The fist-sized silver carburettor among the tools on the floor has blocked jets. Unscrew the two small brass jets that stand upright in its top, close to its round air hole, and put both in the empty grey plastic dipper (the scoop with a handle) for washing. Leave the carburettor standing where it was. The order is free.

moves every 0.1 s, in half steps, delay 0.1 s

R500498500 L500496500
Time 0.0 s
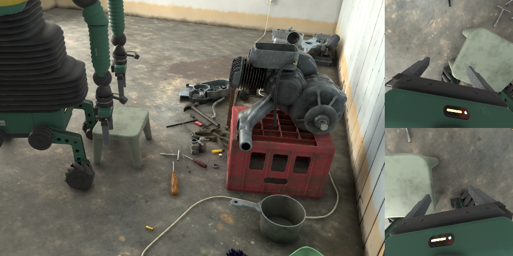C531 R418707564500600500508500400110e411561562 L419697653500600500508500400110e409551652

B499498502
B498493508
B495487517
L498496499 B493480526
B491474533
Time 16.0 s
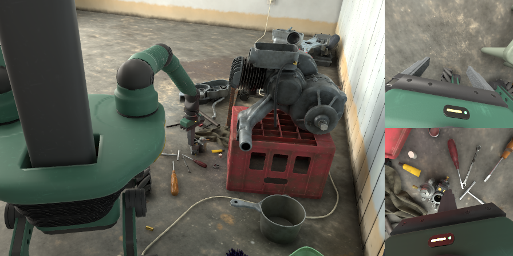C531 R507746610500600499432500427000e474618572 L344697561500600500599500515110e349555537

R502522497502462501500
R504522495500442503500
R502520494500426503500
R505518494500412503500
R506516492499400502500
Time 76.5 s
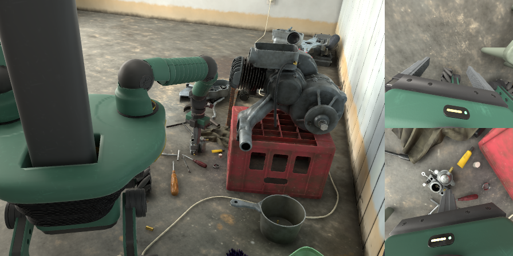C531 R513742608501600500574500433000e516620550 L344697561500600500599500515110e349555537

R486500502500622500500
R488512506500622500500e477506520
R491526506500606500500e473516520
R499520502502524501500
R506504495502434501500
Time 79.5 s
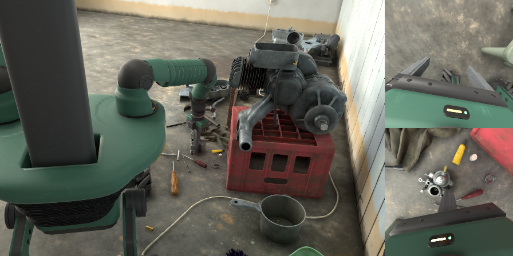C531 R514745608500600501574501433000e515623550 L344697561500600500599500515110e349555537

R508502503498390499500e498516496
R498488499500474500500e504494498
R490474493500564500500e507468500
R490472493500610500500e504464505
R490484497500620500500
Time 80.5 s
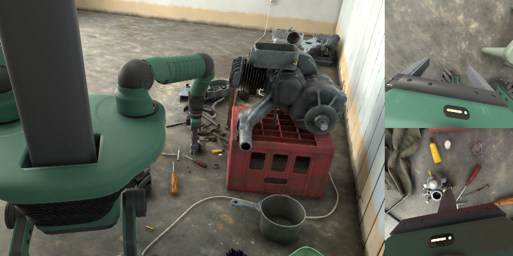C531 R511744608500600500495500400000e513619553 L344697561500600500599500515110e349555537

R506506495500434500500
R510504493502386501500e511512488
R512504494500376500500
R512504497500374500500
R512504501500374500500
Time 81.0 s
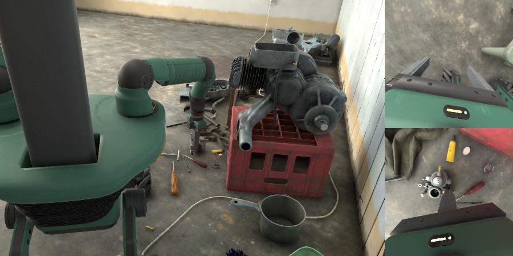C531 R513745608500600500557500418000e513622552 L344697561500600500599500515110e349555537

R510504503500376500500
R508502503498392499500
R500488500498474499500
R492472494500564500500
R489472494501610498500
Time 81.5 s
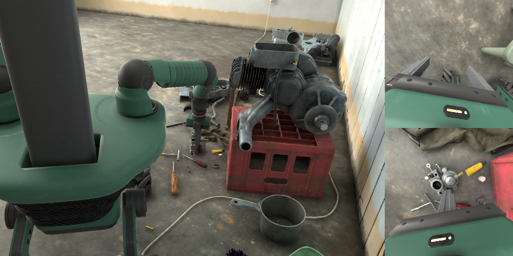C531 R514744608500600500595500469000e515625549 L344697561500600500599500515110e349555537

R489486494500620500500e494472511
R487496500500622500500
R486498502500622500500
R488512506500622500500
R491526506500606500500
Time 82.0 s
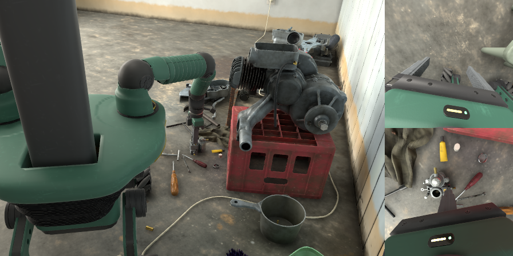C531 R511742608500600500516500401000e514618552 L344697561500600500599500515110e349555537

R497520500500524500500
R505504496502432501500
R510504493502386501500
R512504494500376500500e510514487
R512504497500374500500e505516494
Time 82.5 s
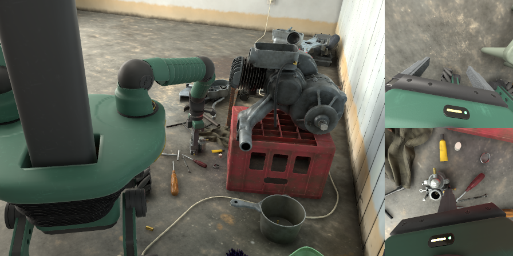C531 R512745608500600500538500407000e513622552 L344697561500600500599500515110e349555537

R510504500500374500500e504520491
R510504503498376499500
R508504503498384499500
R504504501500424500500
hold
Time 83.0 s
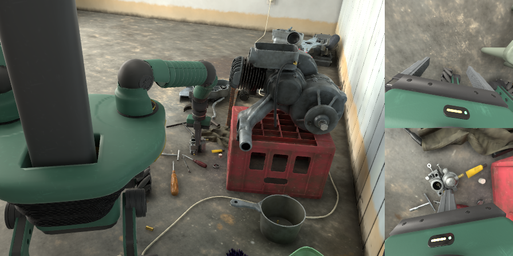C531 R515745609500600500599500487000e515625549 L344697561500600500599500515110e349555537

R501504496498492499500
hold
hold
R496488492500548500500
R490472490500598500500
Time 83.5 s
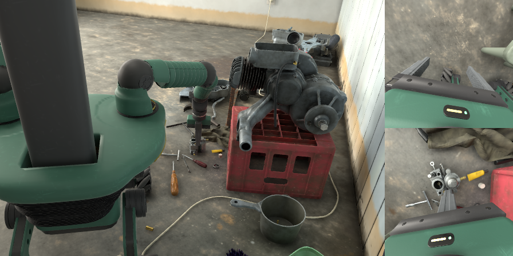C531 R515745609500600501599500489000e515626549 L344697561500600500599500515110e349555537

R489472494500620500500
R488486496500622500500
R487496500500622500500e486486519
R486498502500622500500e482488521
R488512506500622500500e476506522
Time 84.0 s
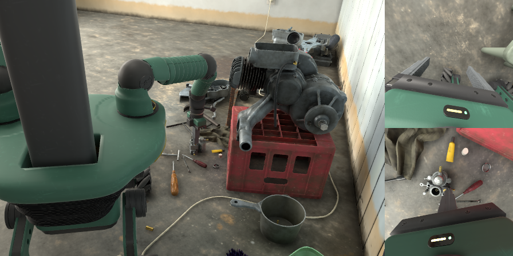C531 R512742608500600500537500407000e515619551 L344697561500600500599500515110e349555537

R491526506500606500500e475522516
R497520500500522500500e489522504
R506504495502432501500e508510489
R510504493502386501500
R512504494500376500500
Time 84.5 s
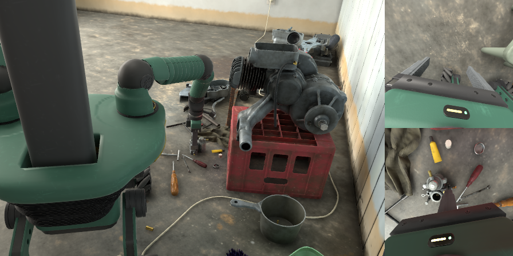C531 R511745608500600500517500401000e512621553 L344697561500600500599500515110e349555537

R512504497498376499500
R513504500498376499500
R512504501500374500500
R509502502500390500500
R501486498498474499500
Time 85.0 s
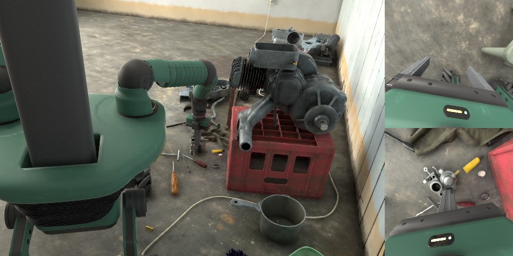C531 R515745609499600501596501471000e515625549 L344697561500600500599500515110e349555537

R493472492498564499500
R491472496498610499500
R489486494500622500500e494476515
R486496499500622500500e486482519
R488498503500622500500
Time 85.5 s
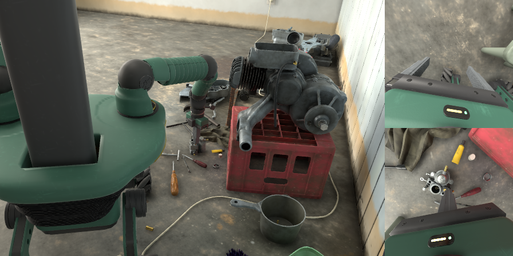C531 R513742607500600500557500418000e516620550 L344697561500600500599500515110e349555537

R488512506500622500500
R491526506500606500500
R499520502501524498500
R506506495501432498500
R510504493500386500500
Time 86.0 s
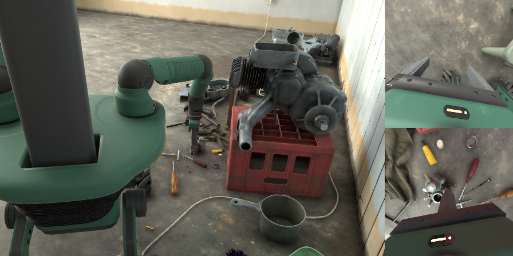C531 R511745608500600500496500400000e511621554 L344697561500600500599500515110e349555537

R512504494499376502500
R512504497499376502500
R513504500500374500500
R512504501500374500500
R510502503498392499500
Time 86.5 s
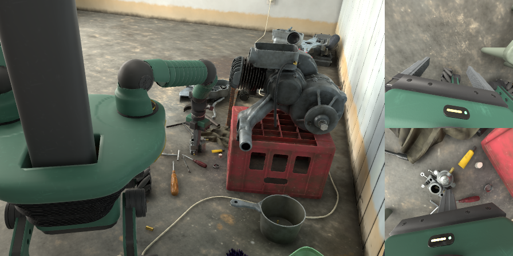C531 R514745608500600501587501451000e515624550 L344697561500600500599500515110e349555537

R501488498498474499500e500488500
R495472494498564499500e504462505
R491472496501610498500
R488486496501620498500
R487496498500622500500
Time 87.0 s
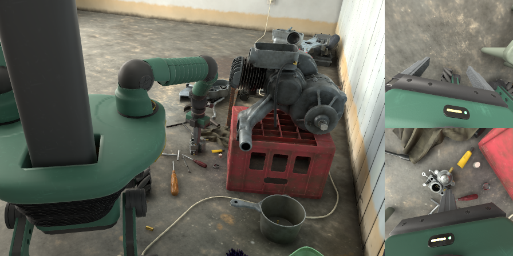C531 R513741608500600500574500433000e516620550 L344697561500600500599500515110e350555537

R486498502500624500500
R488512506500624500500
R491526506500606500500
R497520500500522500500
R506506495500432500500e502510494
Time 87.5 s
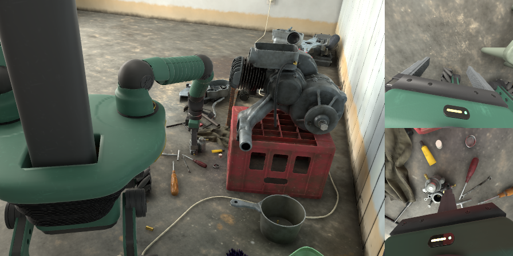C531 R510745608500600499483499401000e512621554 L344697561500600500599500515110e349555537

R512504494502386501500
R514504495500376500500
R512504497500374500500
R513504500500374500500
R510504503500376500500
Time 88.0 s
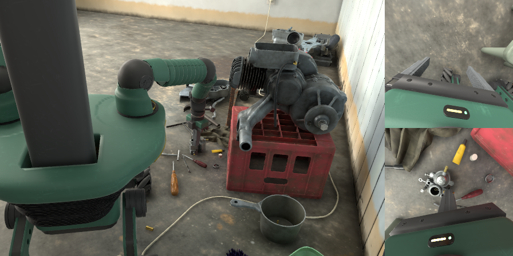C531 R513745608500600500574501433000e514623550 L344697561500600500599500515110e349555537

R509504504498384499500
R506504502498424499500
hold
hold
hold
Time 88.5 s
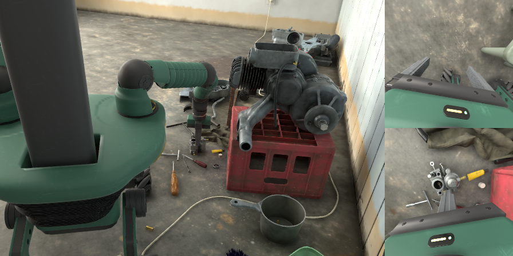C531 R515745609500600500600500493000e515626549 L344697561500600500599500515110e349555537

R495486494500546500500
R492472491500596500500
R490472493501620498500e502458511
R488486496500622500500
R487494500500622500500
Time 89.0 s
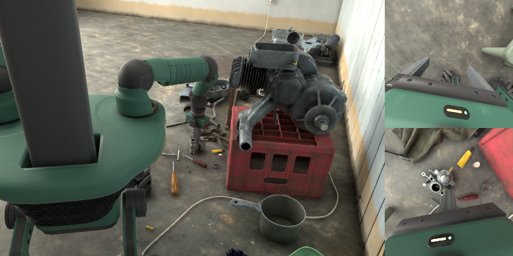C531 R513741608500600501574500432000e516620549 L344697561500600500599500515110e350555537

R486500502500622500500
R488512506500622500500
R491526506500606500500
R497520500500522500500
R506506495500432500500
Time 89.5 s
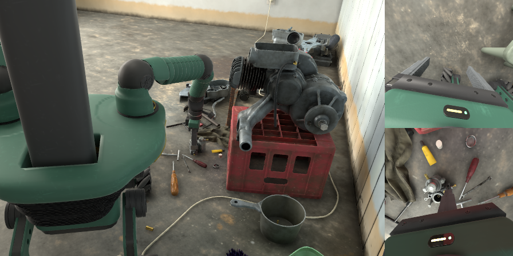C531 R510745608500600500484500401000e512620554 L344697561500600500599500515110e349555537

R510504493500386500500
R512504494500376500500e510514487
R512504497500376500500e507518490
R513504500500376500500e506518489
R512504501500374500500
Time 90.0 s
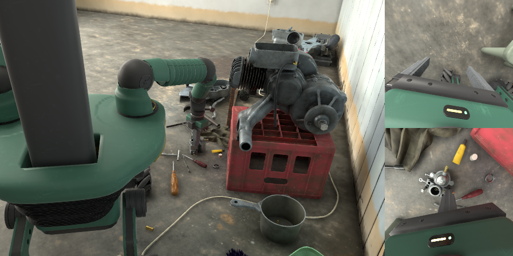C531 R513745608500600501574500433000e514623551 L344697561500600500599500515110e349555537

R510502503498390499500
R503488500498474499500
R495472494498564499500
R489472494501610498500
R488486496500622500500
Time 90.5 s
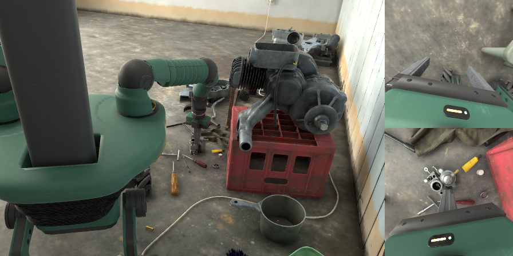C531 R514742608500600500587500451000e516622549 L344697561500600500599500515110e349555537

R487496500500624500500
R487498500500622500500e484486518
R486512505500622500500e476500522
R492526507500606500500
R497522500500522500500
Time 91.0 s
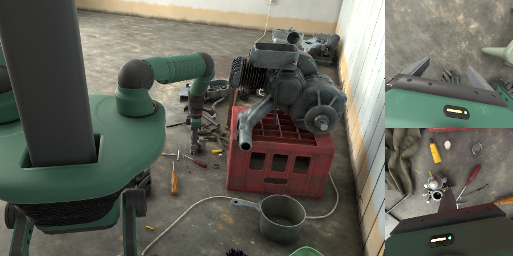C531 R511744608500600500494500400000e513619553 L344697561500600500599500515110e349555537

R505504496500432500500
R509504494500388500500
R511504496502376501500
R512504497502374501500
R513504500500374500500
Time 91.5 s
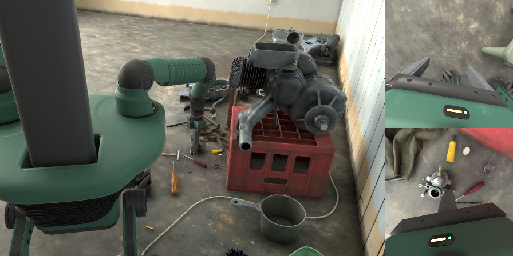C531 R513745608500600501558501418000e514622551 L344697561500600500599500515110e350555537

R510504503498376499500
R509502504498392499500
R501486498500474500500
R493472492500564500500e505464506
R491472496498610499500
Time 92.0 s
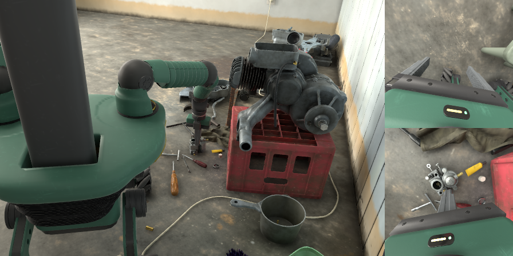C531 R514743608499600500595501469000e516625548 L344697561500600500599500515110e349555537

R490486497498620499500
R488496499500622500500
R486498502501622498500
R486512505501622498500
R491526506500606500500
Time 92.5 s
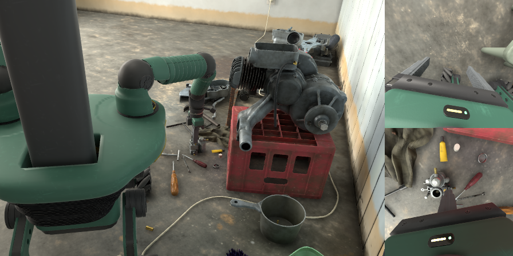C531 R511742608500600500516500401000e514618552 L344697561500600500599500515110e349555537

R499520502500524500500
R505506496500434500500
R510504493502386501500
R512504494502376501500
R512504497500374500500
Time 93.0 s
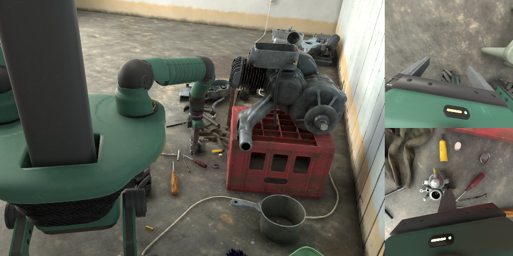C531 R512745608500600500538500407000e513622552 L344697561500600500599500515110e349555537

R513504500498374499500e500518497
R512504501498374499500
R510504503500384500500
R506504502500426500500
R502504497498470499500
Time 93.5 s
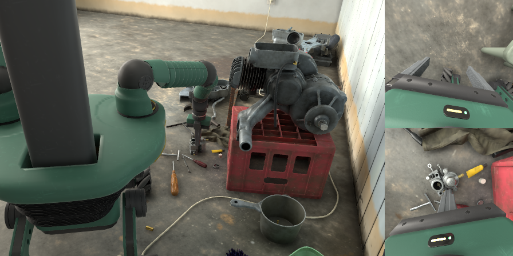C531 R515745609499600501599501487000e515625549 L344697561500600500599500515110e349555537

R501504496
hold
R501502496498506499500
R496488492498548499500
R493472490498592499500
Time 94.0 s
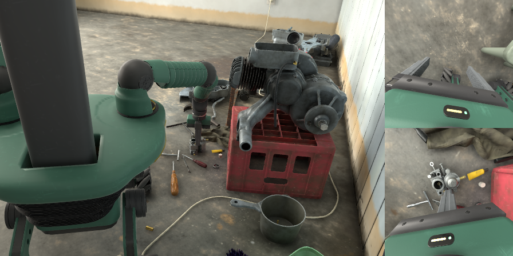C531 R515745609500600500599500487000e515626549 L344697561500600500599500515110e349555537

R489472494500616500500
R488486496500622500500
R487496500500622500500
R486498502500622500500e483486520
R488512506500622500500
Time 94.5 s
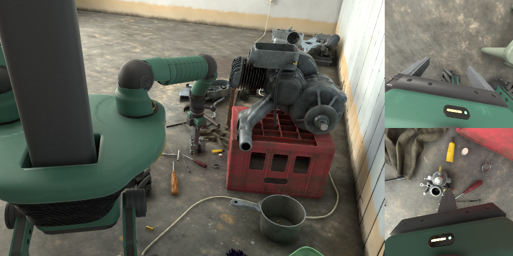C531 R512741608500600500537500407000e515619550 L344697561500600500599500515110e349555537

R491526506500606500500
R497522500500522500500
R505504496501432498500
R510504493500386500500
R512504494500376500500
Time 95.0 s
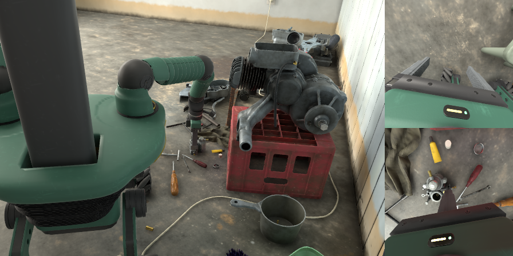C531 R511745608500600500517500401000e512621553 L344697561500600500599500515110e349555537

R512504497500376500500
R513504500500376500500
R510504503500374500500
R509502504498390499500
R501486498498474499500
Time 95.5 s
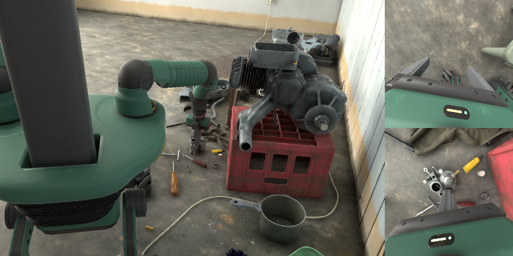C531 R515745608500600501596501471000e516625549 L344697561500600500599500515110e349555537

R493472492498564499500e504466505
R491472496500610500500e500462510
R488486499500620500500
R488496499500622500500
R487498500500622500500
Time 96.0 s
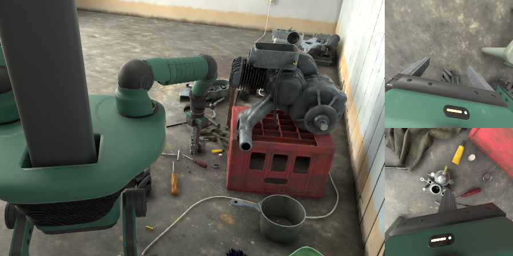C531 R513741608500600500557500418000e516620550 L344697561500600500599500515110e349555537

R488512506500622500500
R490526507500606500500
R497520500500524500500
R506506495501434498500
R510504493501386498500
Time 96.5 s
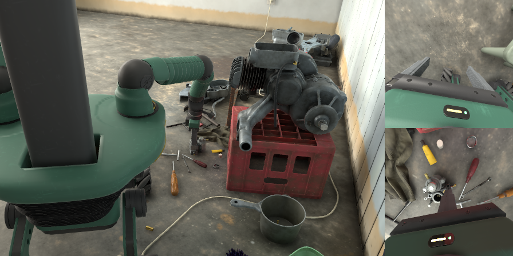C531 R511745608500600500496500400000e512621553 L344697561500600500599500515110e349555537

R514504495500376500500
R514504498499374502500
R513504500500374500500e503518492
R513504502500376500500e498516496
R510502503498392499500
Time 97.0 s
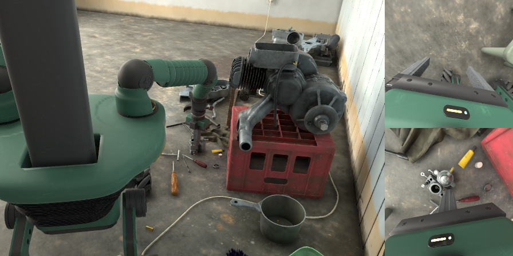C531 R514745608500600501587501451000e515624549 L344697561500600500599500515110e349555537

R503488500500474497500
R495472494500564497500
R491472496501610498500
R488486496500622500500
R486496499500622500500
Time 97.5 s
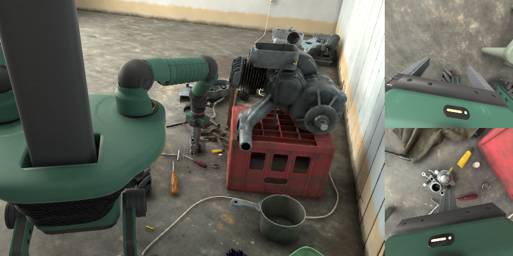C531 R513741608500600500574500432000e516620550 L344697561500600500599500515110e349555537

R486498502500622500500
R488512506500622500500
R492526507500606500500e473516520
R497520500500522500500e487516508
R506504495503432500500e509512492
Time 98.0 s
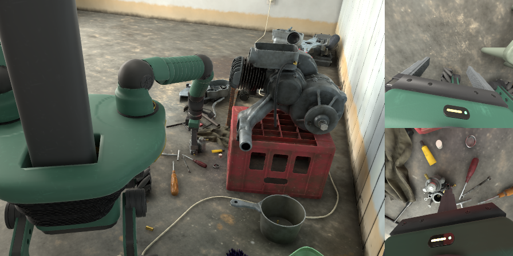C531 R510745608500600499484499401000e512621554 L344697561500600500599500515110e349555537

R510504493502388501500e515516484
R512504494500376500500
R512504497498374499500
R513504500500376500500
R513504502500376500500
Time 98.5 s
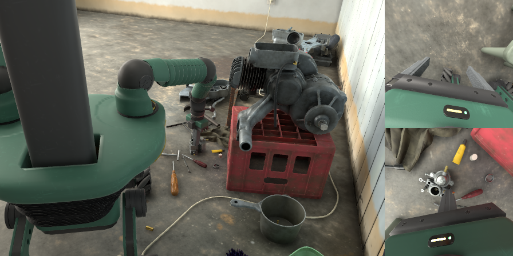C531 R513745608500600500574500433000e515623550 L344697561500600500599500515110e349555537

R512504504498382499500
R506504502498424499500
R503504500
hold
hold
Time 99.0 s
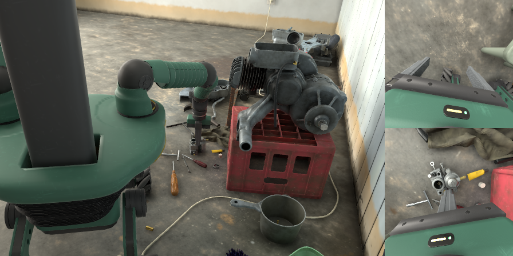C531 R515745609499600500600501493000e515626549 L344697561500600500599500515110e349555537

R496486495500546497500
R492472491500596497500
R490472493500618500500e504460505
R488486496502622501500
R487494500500624500500
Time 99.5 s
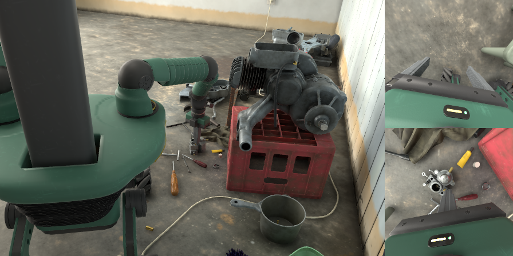C531 R513741608500600500574500433000e516620549 L344697561500600500599500515110e350555537

R486498502500622500500
R488512506500622500500
R491526506500606500500
R497522500500522500500
R506506495500432500500
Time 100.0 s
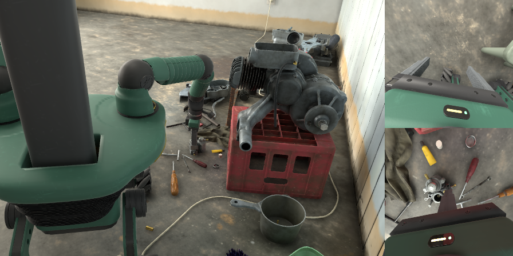C531 R510745608500600499483499401000e512621553 L344697561500600500599500515110e349555537

R510504493500386500500
R512504494500376500500
R512504497500376500500e507514488
R513504500500376500500e503516492
R512504501500374500500
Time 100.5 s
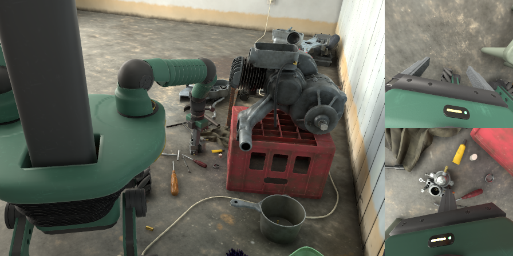C531 R513744608500600500574500433000e515623550 L344697561500600500599500515110e349555537

R510502503498390499500
R503488500498474499500
R495472494498564499500
R489472494501610498500
R488486496500622500500
